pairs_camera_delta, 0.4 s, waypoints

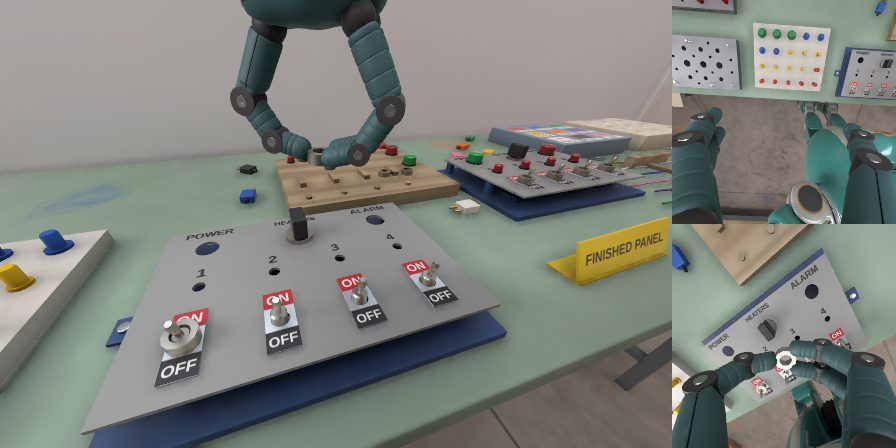R -14 -51 196, 0 83 55, 97 15 -22, 12, tips 0 -15 129, 12 13 131, -12 14 131. L -360 -177 -111, 0 84 55, 95 -16 26, 126, tips 0 75 145, 12 -74 147, -12 -74 147. Base. Head -18 33. Camera 182, 0 -84 -55

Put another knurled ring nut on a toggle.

R: position x=-26 y=+60 z=-58 rotation rx=-0.6 ry=-18.0 rz=-11.8 grip=-12 thumb thumb_x=+0 thumb_y=+3 thumb_z=-1 index index_x=+0 index_y=-1 index_z=+0 middle middle_x=+0 middle_y=-4 middle_z=-2 | L: position x=+0 y=+0 z=+0 | head pan=+0.0 tilt=-0.1
